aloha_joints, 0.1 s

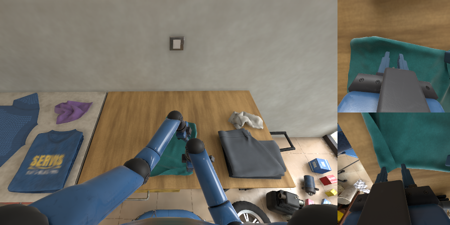R joints -19 -5 108 0 -103 -70, 385 -110 843, 0 0 -100, 100 -1 0, 41. L joints -28 30 56 20 -77 -81, 549 -114 838, 0 -37 -93, -96 25 -10, 25. Torso joints 732. Base. Head 0 52. Camera 106 0 1652, 62 0 -79, 0 -100 0
[-0.484, 0.532, 0.977, 0.347, -1.340, -1.411, 0.26, -0.336, -0.090, 1.886, -0.002, -1.795, -1.226, 0.43, 0.732, 0.000, 0.000, 0.000, -0.001, 0.902]

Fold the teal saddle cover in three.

[-0.486, 0.548, 0.922, 0.349, -1.300, -1.422, 0.26, -0.337, -0.093, 1.856, -0.001, -1.760, -1.225, 0.43, 0.732, 0.000, 0.000, 0.000, -0.003, 0.903]
